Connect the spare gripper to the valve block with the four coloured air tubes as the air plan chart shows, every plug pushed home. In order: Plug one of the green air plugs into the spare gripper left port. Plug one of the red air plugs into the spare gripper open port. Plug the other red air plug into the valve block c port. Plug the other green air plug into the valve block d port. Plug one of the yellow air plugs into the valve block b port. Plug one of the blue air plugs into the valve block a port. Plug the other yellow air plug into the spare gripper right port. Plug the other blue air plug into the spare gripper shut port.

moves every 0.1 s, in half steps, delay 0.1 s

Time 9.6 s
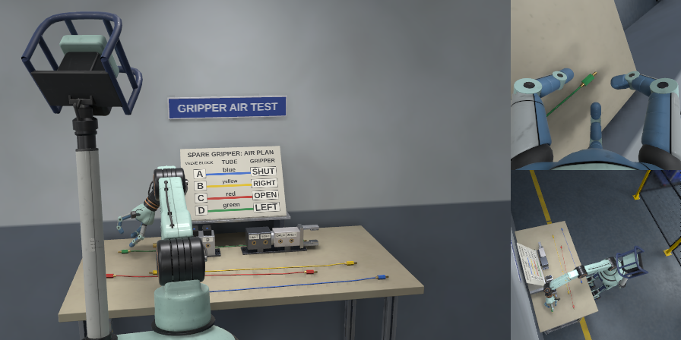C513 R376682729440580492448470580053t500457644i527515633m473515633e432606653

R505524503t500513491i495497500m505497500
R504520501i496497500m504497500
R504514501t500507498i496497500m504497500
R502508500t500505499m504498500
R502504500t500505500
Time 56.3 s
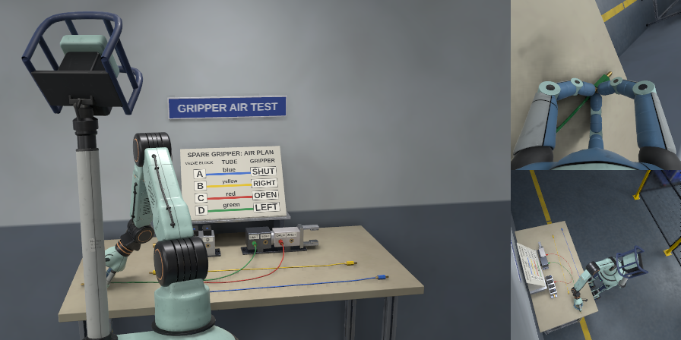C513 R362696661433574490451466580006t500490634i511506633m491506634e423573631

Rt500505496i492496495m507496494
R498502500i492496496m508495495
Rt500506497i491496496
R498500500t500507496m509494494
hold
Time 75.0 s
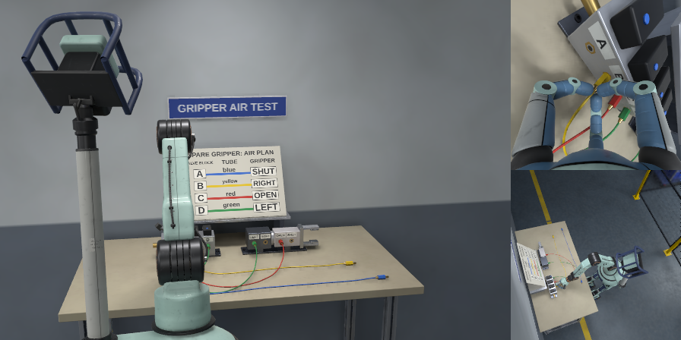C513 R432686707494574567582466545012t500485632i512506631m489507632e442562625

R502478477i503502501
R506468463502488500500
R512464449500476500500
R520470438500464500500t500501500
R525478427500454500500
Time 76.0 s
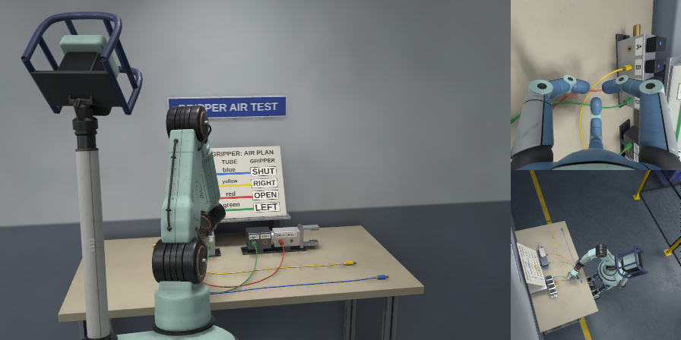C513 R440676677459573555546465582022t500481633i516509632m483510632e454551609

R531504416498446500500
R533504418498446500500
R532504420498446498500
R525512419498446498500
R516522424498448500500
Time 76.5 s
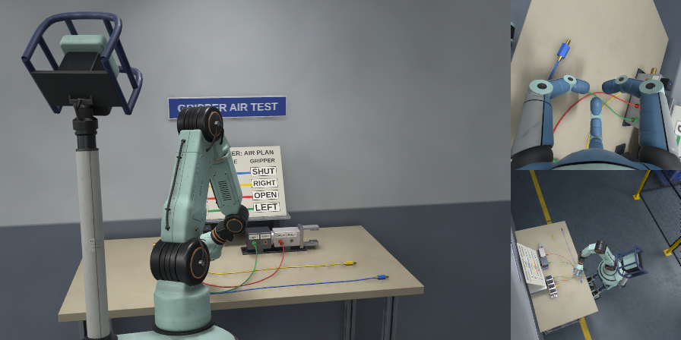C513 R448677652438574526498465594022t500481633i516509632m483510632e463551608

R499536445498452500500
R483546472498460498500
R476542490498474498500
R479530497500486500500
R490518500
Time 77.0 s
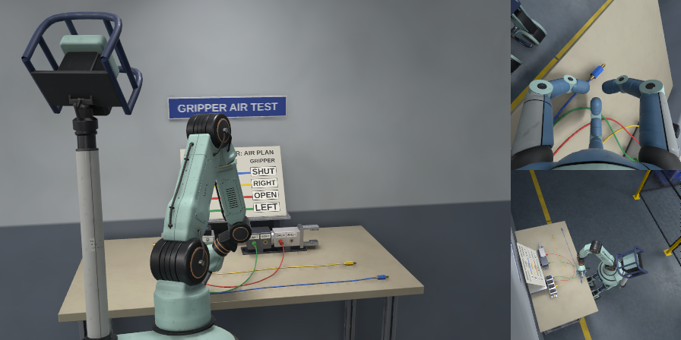C513 R445686641432574503466466588022t500481633i516509632m483510632e468557617

R496508501500498500500
hold
hold
hold
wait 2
R490506502
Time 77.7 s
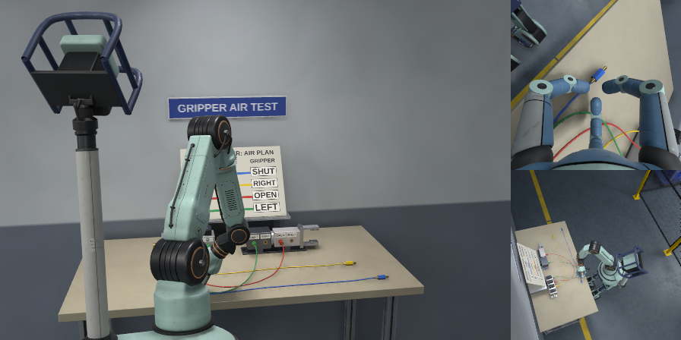C513 R444688641432574502465466587022t500481633i516509632m483510632e468559619

R482514503
R476520504
R477522506
R484524503
R492522501
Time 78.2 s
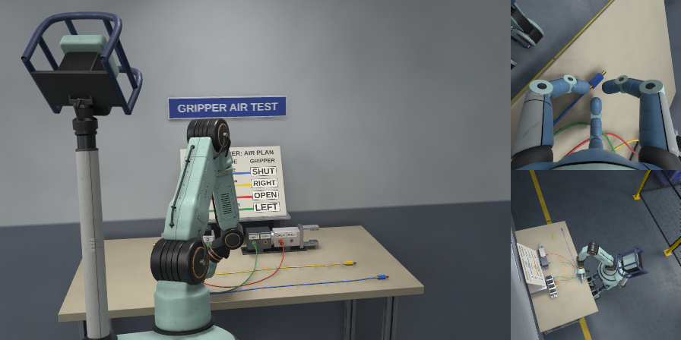C513 R439692642432574501465466587022t500481633i516509632m483510632e467561623

R496516501500502500500
R498512500t500505500i496498500m504498500
R500508500
R500506500t500504500i496498500m504497500
R500508502t500504500i496497500m504497500
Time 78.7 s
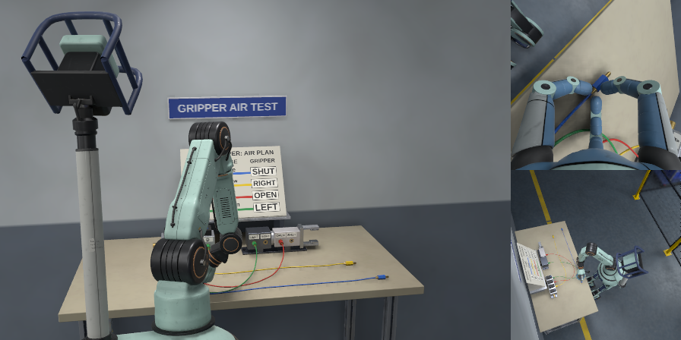C513 R439696642432574502465466588014t500486632i513508633m486508632e467564626

Rt500504500i496497500m504497500
Rt500503501i496497500m504497500
Rt500503501i495498500m504497500
Rt500499500i498499499m501499499
R498504500t500502498i495498497m503498497
Rt500504497i493497496m505496496
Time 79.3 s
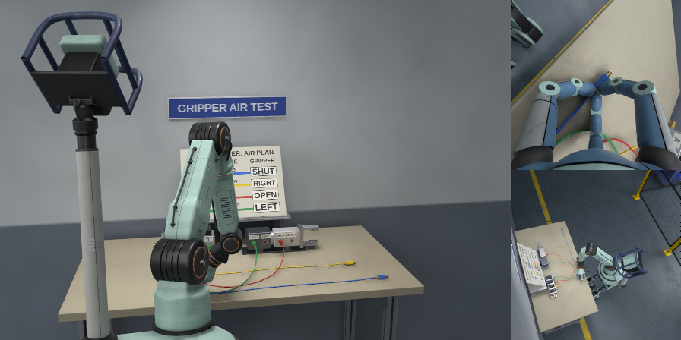C513 R439696642432574502465466587006t500490633i511506633m490506633e468565627

R498502500m506496496
R498500500t500505497i492496496
Ri492496496m507496495
Rt500506496i492496496m508495494
Ri494497497m508496494
R500500500t500504498i498499499m505496497
hold
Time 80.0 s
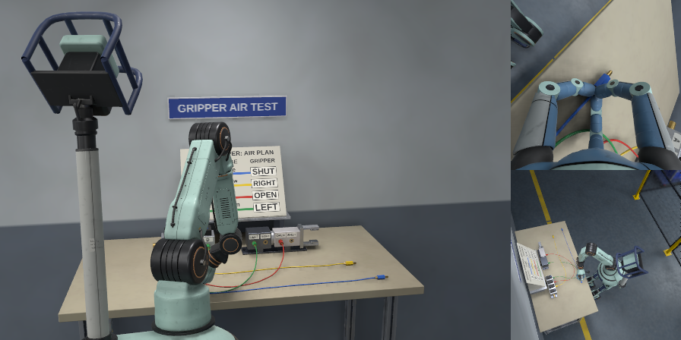C513 R438696642432574502465466587001t500491632i505503630m492506633e468565627

R500498500
R498486502500502500500i497498499m505496496
R497470507500506500500
R495456509500516500500
R494446513500530500500
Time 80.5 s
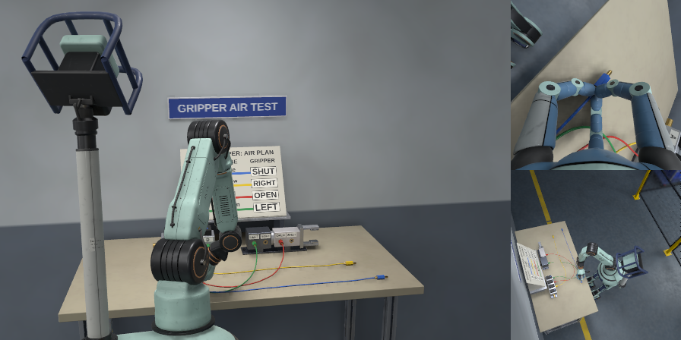C513 R438693643433574503467466588001t500491633i505503631m492506633e466562624

R488436526499542492500
R482436541495548485500
R475450559495550485500
R471470572496552490500
R470488578497552496500t500505497i497498498m506496496
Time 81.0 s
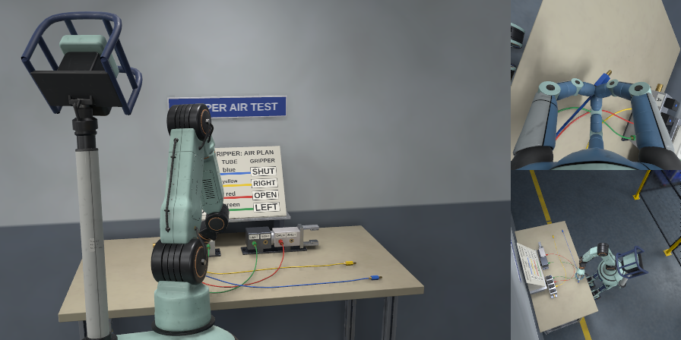C513 R435678653446580525500470595001t500490633i505503631m492506633e454548603

R471496582500552498500t500506496i496498497m507495495
R471498582502552500500i495497497m508495494
R470498580502550500500t500507496
R470500580502550502500
R472502577505548503500i495497496
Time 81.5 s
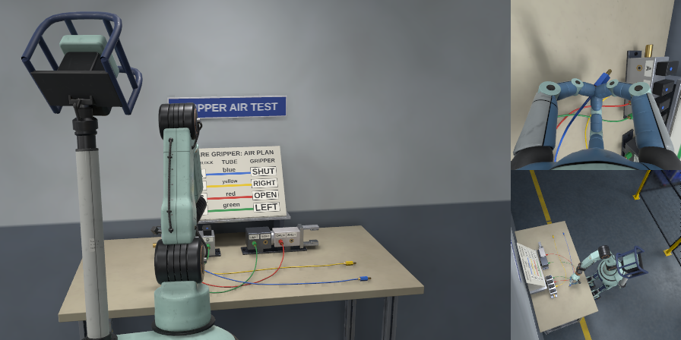C513 R427676675466582546544471585001t500491633i505503631m492506633e448548604

R474508565505542503500
R480512552507534503500
R483516547509530503500
R486528541512528502500
R491542530515526504500
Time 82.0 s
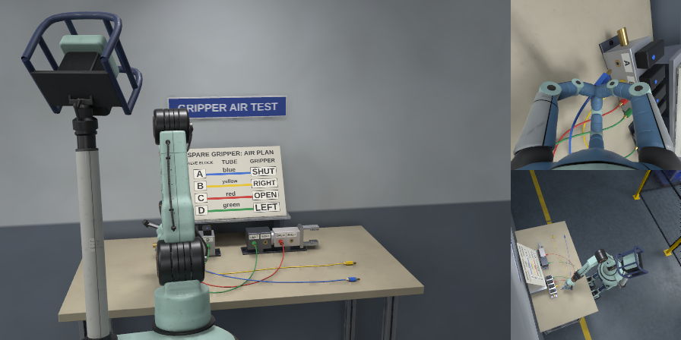C513 R421678693483579559573470561001t500491633i505503631m492506633e441553612

R496540523514518502500
R499526520508508501500
R499512516504502499500t500506496i496497497m507494494
Rt500505497i497498498m506495495
hold
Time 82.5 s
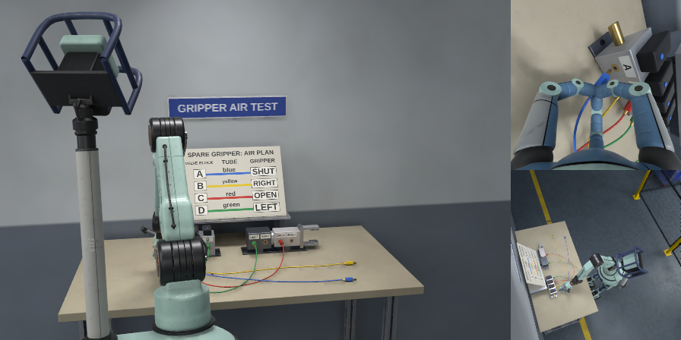C513 R420686699491573568581466548001t500491633i505503631m492506633e436561622

R500500502
hold
hold
hold
R502502502502508502500
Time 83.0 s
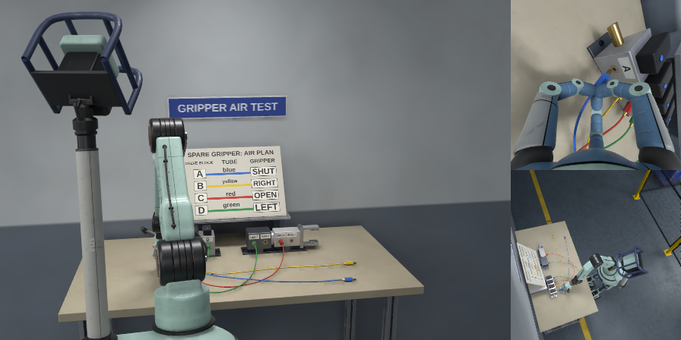C513 R420686700491573568581465548001t500491633i505503631m492506634e436561622

R503502506506514501500
R501502508504512499500
R499502506
R497500507
R497500507
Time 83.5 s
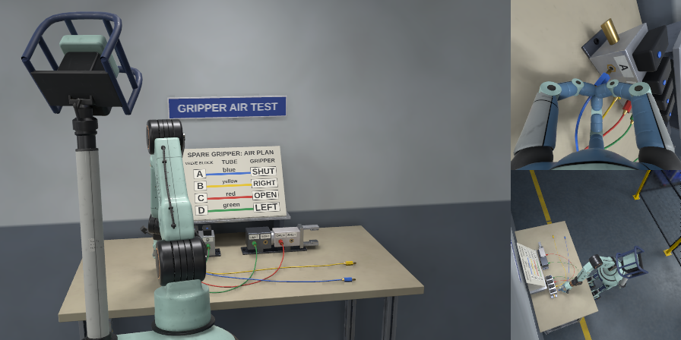C513 R420686701496571570584465540001t500491633i505503631m492506634e435562623

R499500508
R500500510
R498500514
R497498517
R497498521t500506496i496497497m507494494
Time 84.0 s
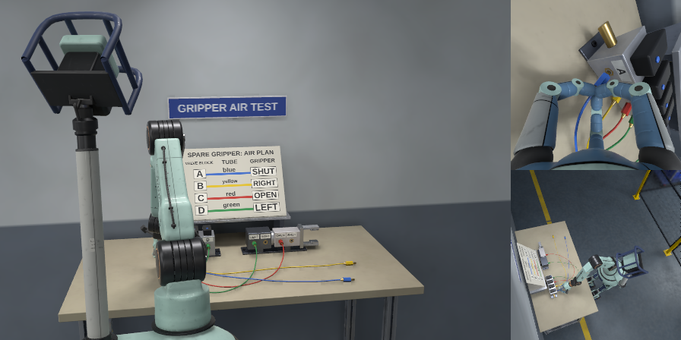C513 R420686704496571570584465541001t500491633i505503631m492506634e435563624

R498498523i495497497m508494494
R496498525t500507495i495497496
R496500527
hold
Ri495497497
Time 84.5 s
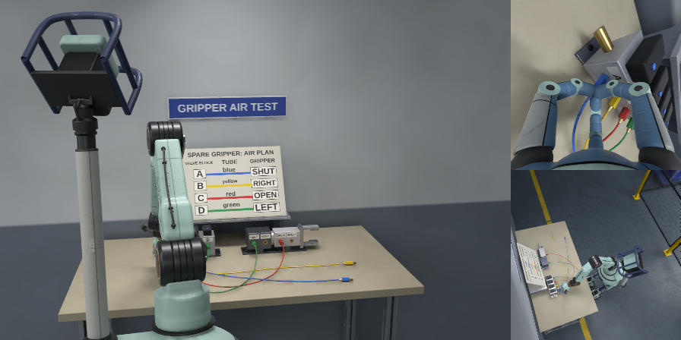C513 R419686706496572570584465541001t500490633i505503630m491505633e435564625

R500500510
R500500502
R500500498
R501500494
R501500494
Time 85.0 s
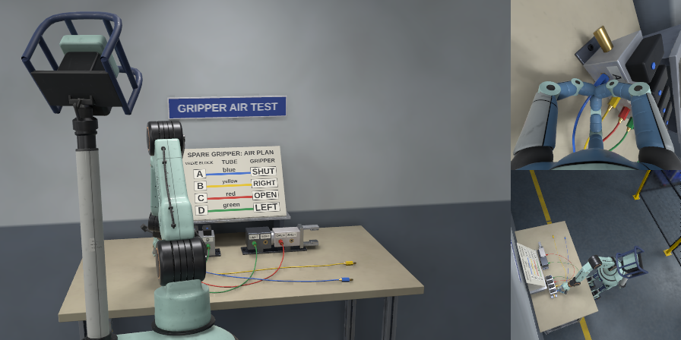C513 R419686706496571570584465541001t500491633i505503631m491505633e435563625

Rt500506496i497498498m507496495
Ri496498497m507495494
Rt500506496i495497497m508494494
Rt500507495i494497496m508494493
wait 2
Rt500505496i496497497m507495494
Rt500499497i502501499m501498496
Rt500492499i509505501m494502498
R501498496t500490500i511506502m491504499
R502488488m490504501
R504478477i505503501m495503501
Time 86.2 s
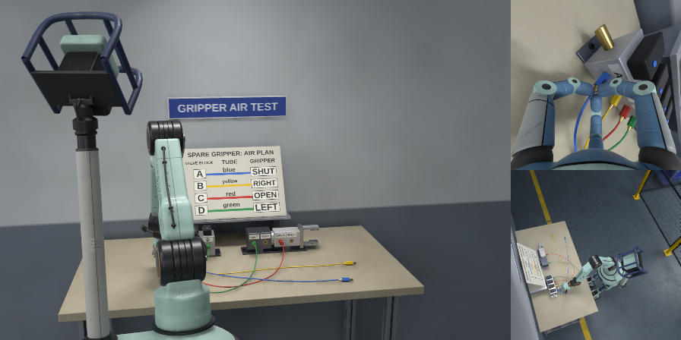C513 R420686705496571570584465541012t500485632i511507632m488507632e435563625

R517464465500506502500t500499500
R536458458500514502500
R570466468500524500500
R599482484498530500500
R617494495498534500500
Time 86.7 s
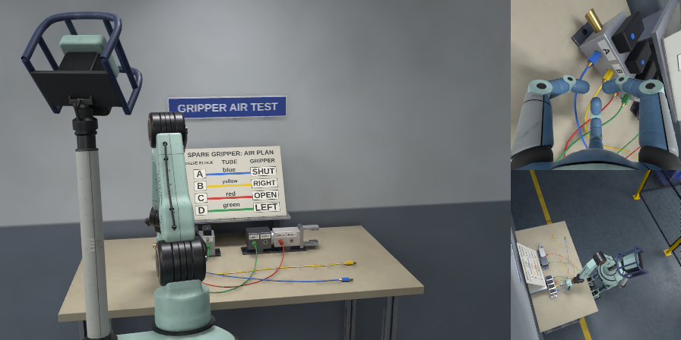C513 R428677697502571571588465532022t500481633i516509633m483510633e439555615

R620500501500534500500
R620500503500534498500
R620500503498534498500
R620502503498534500500
R622502505500534500500
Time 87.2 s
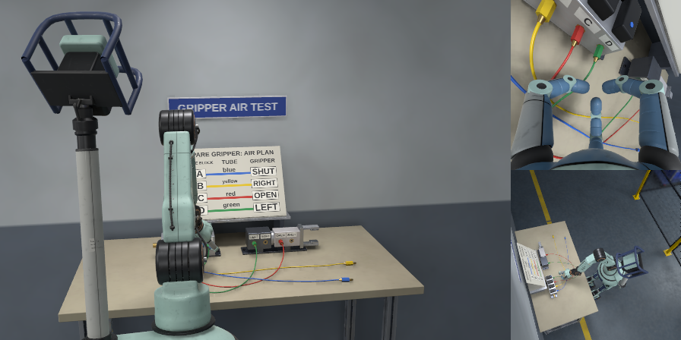C513 R461676696523572566594466504022t500481633i516509633m483510633e447554614

R622500505500534500500
R620502503498534500500
R620502503498534498500
R622500505500534498500
R620500505500534500500
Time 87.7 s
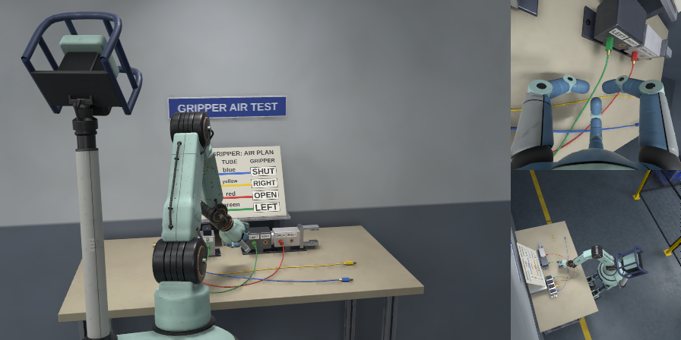C513 R494676696541573555591467476022t500481633i516509633m483510633e456556618

R622500505500534500500
R620500505500534500500
R620500505500532498500
R622500505500532498500
R622500505500534500500
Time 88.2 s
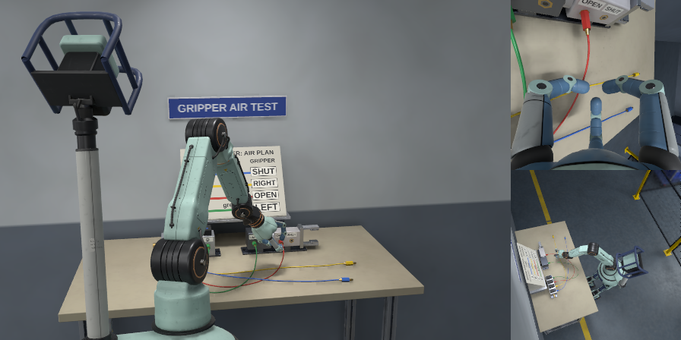C513 R527676697556573540580467449022t500481633i516509633m483510633e467562624

R620500505500534500500
R620500505498532500500
R621506507498532500500
R614516506500532498500
R596530507500528498500
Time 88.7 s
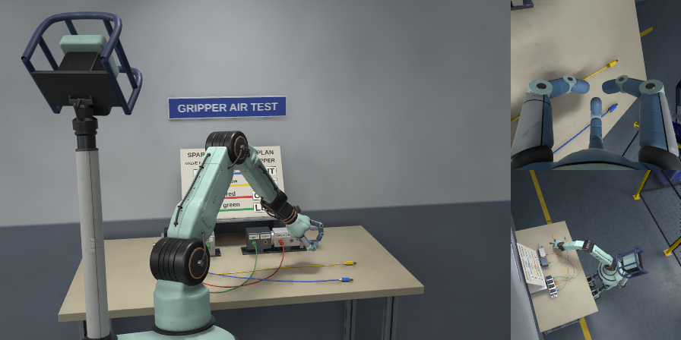C513 R560677697564574520561467428022t500481633i516509633m483510633e481574631

R574542506500524498500
R547540505500516498500
R527532504
R513516504
R504506501
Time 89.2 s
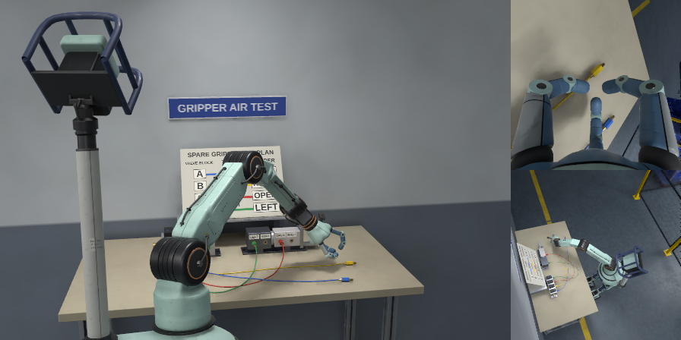C513 R578687698567574507546466418022t500481633i516509633m483510633e492589637

hold
R500502500
hold
hold
hold
R511508502500502500500
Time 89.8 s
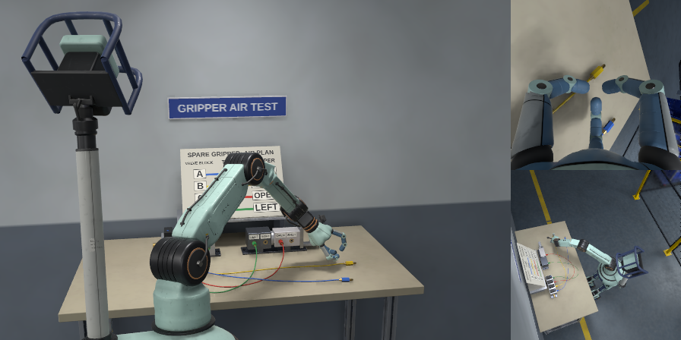C513 R578687698567574508546466418022t500481633i516509633m483510633e492590637

R521518503
R527524504500502500500
R527526504500504500500
R521528503
R511526502
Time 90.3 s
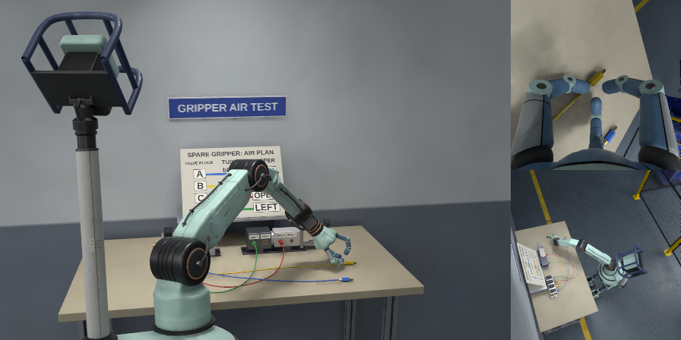C513 R583692699567574506544466417022t500481633i516509633m483510633e496596639

R504518501
R502514500t500506500i496497500m504497500
R500508500
R500508500t500505500i496497500m504497500
R500508500t500504500i495498500m504497500
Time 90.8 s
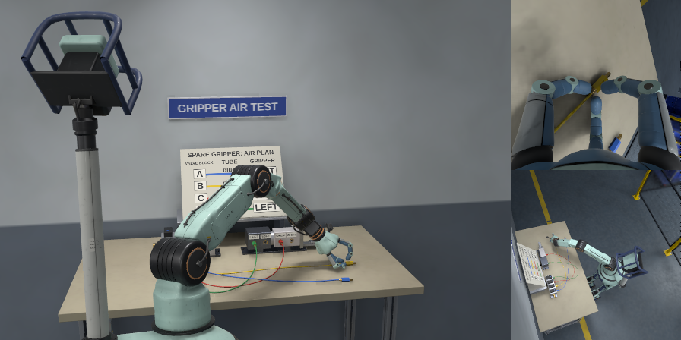C513 R585697699567574506544466417015t500485633i514508633m486509633e498600640

Rt500504500i495498500m504497500
Rt500504500i495498500m504497500
Rt500504500i495497500m504497500
Rt500501499i498498498m501498498
Rt500503497i495497496m504497496
R502504500t500505495i492496493m507495493
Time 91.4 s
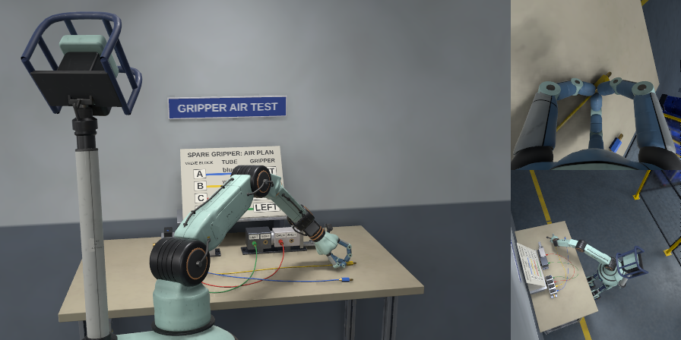C513 R585697699567574506544466417006t500490633i510506633m490506633e498600640

hold
Ri494496496
R500500500t500504497i497498499m505496496
Rt500503498i498498500m504496497
Ri498499500
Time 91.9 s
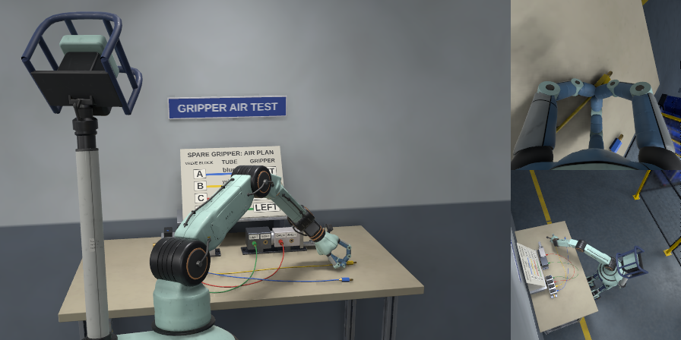C513 R585697699567574506544466417002t500491632i505503629m491506632e498601640

hold
Rt500504498
R500498500
R496484501
R492470499502496500500
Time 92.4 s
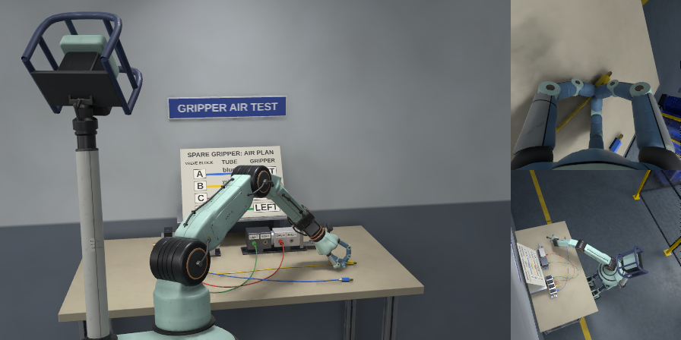C513 R585697699567574506544466417002t500491633i505504630m491506633e498600640

R488452500502482500500
R486442498500470498500
R478444500501466492500i497498499m505496496
R468452501504468487500t500505497i497498498m506495495
R462458502506468485500t500504497m506496496
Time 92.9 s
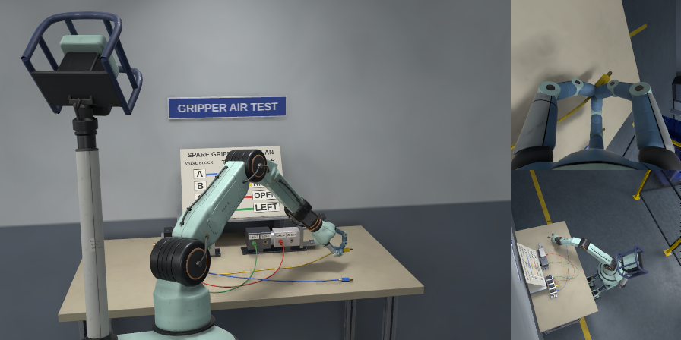C513 R580683699568571521560465428002t500491633i505504630m491506633e494587635

R456470501506468487500m505496496
R450484502505470491500i498498499
R446490505503470493500
R442492505503466493500
R436498506503462495500
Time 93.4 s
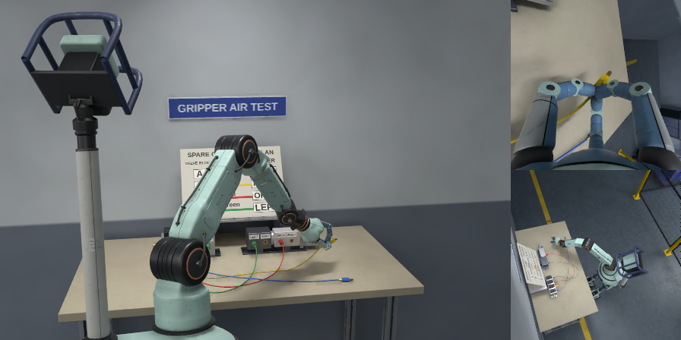C513 R567677701565562544575461446001t500491633i505503630m491506633e487575629

R430500507504460497500t500505497i497498498m506495495
R422500508502456500500i496497497m507495494
R414502510502452500500t500506496
R411500510500448500500
R409502511500448500500
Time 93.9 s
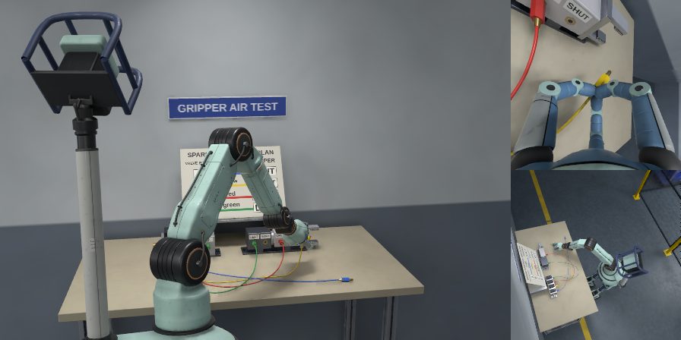C513 R545676704542560568589460479001t500491633i505503630m491506633e483568625

R409500511500448500500
R409502513496446503500
R413508514492446501500
R420518517488448502500
R447532521484458501500
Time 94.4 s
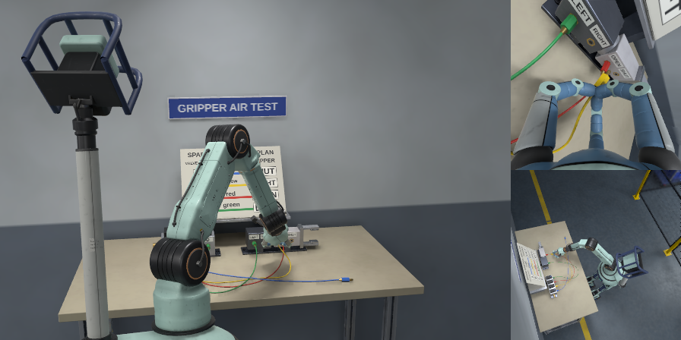C513 R519678707506563577589461525001t500491633i505503630m491506633e481566623

R478544524480470499500
R494536525486482498500
R496518523494492499500t500505497m507495495
R496506515t500504497i498498498m505496496
R499502506
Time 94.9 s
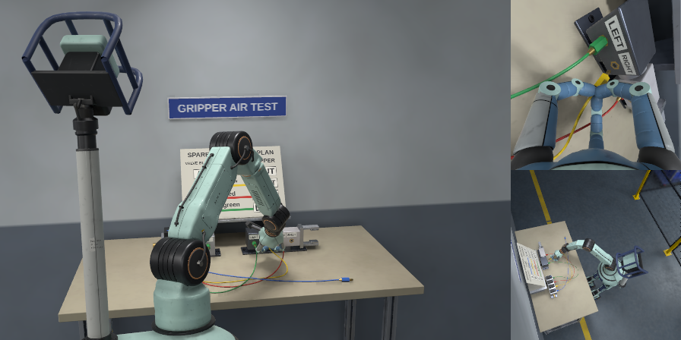C513 R513686712492572569581465546001t500491633i505503630m491506633e483572628

hold
Ri497498499
hold
hold
hold
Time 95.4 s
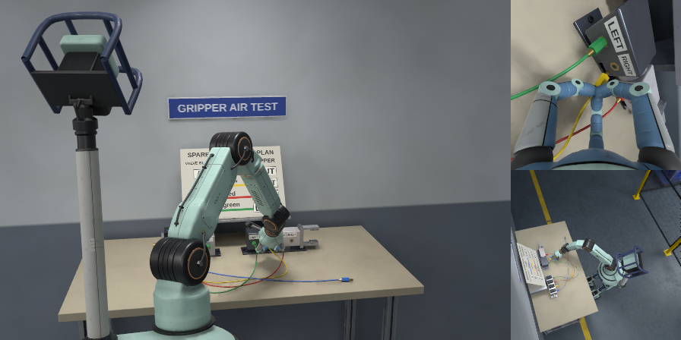C513 R513686713492572569581465546001t500491633i505503631m491506633e483572629

R499500504504506501500
R497500507511510502500
R495500507
R497500509502502500500
R500500510
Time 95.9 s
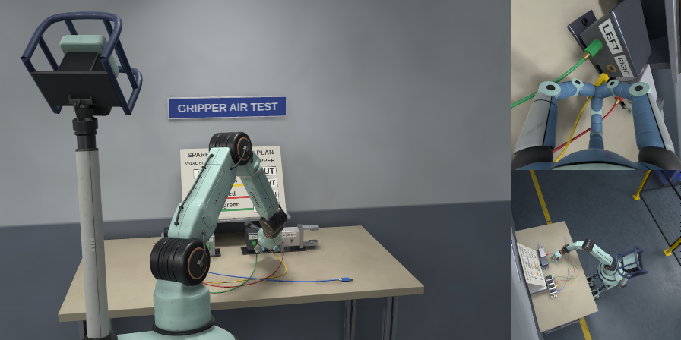C513 R512686715494569573584464541001t500491633i505503631m491506633e482573629

R499502508
R497500509
R498500511
R498498514
R497500521t500505497i497498498m507495496
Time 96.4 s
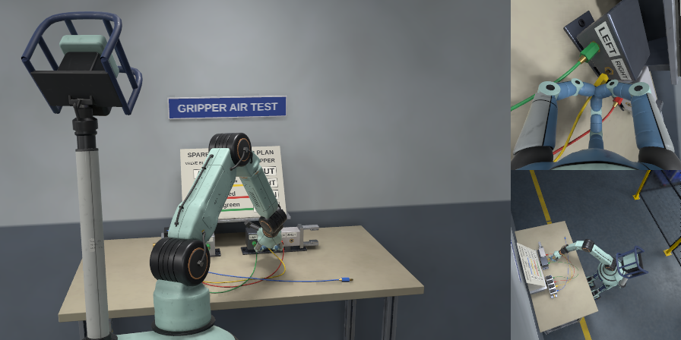C513 R512686716494569572584464541001t500490633i505503630m491506633e482573630

R496502525t500506496i496497497m508495495
R495502529
R495502533t500507497m509495494
R496504537
hold
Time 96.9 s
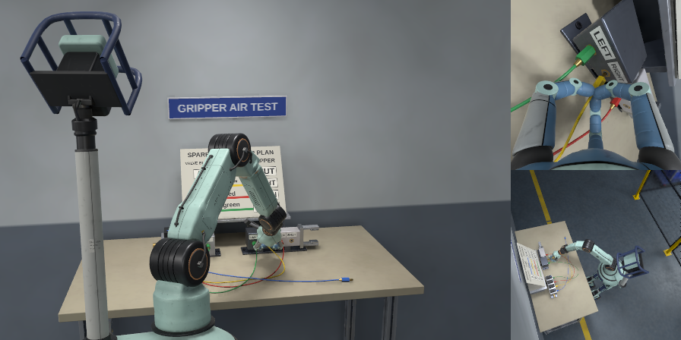C513 R512685718495569572584464541002t500489631i504502628m489505632e482574631

R495510533
R496512525
R497512519
R498510514
R498508511
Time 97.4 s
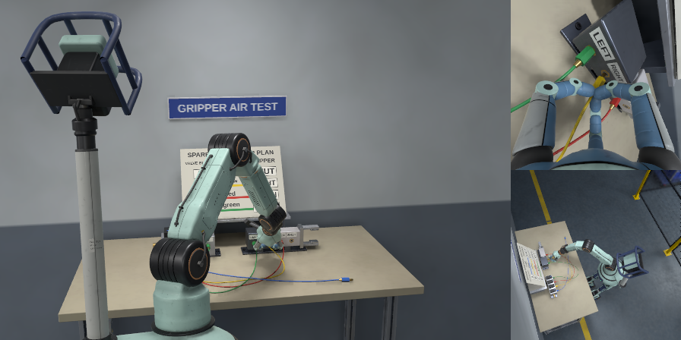C513 R512685718494569572584464541003t500489631i504503628m489506632e482574631

R500508510
hold
hold
hold
hold
R500504502
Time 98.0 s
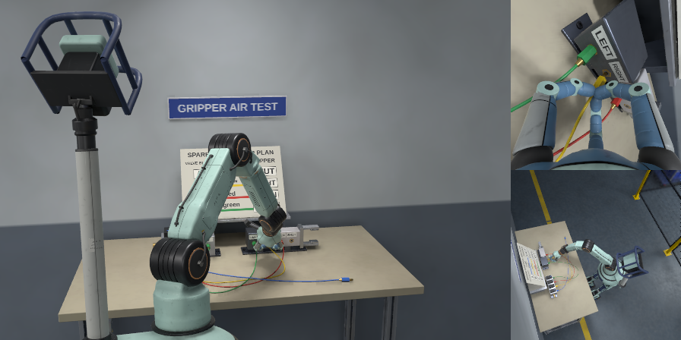C513 R512685718494569573584464541002t500490632i504503629m489506633e482574631

R501504492
R502504486
R503502481t500506497i497498499m508495495
R502500486t500505497i498498499m506495495
R501500494
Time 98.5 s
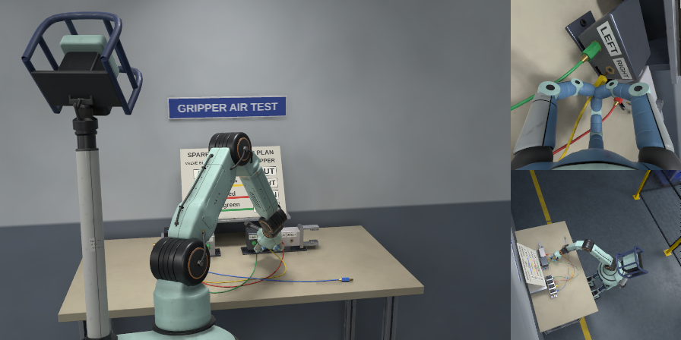C513 R512686716494569573584464541002t500490633i504503630m490506633e482573630

Rm507495495
hold
hold
hold
hold
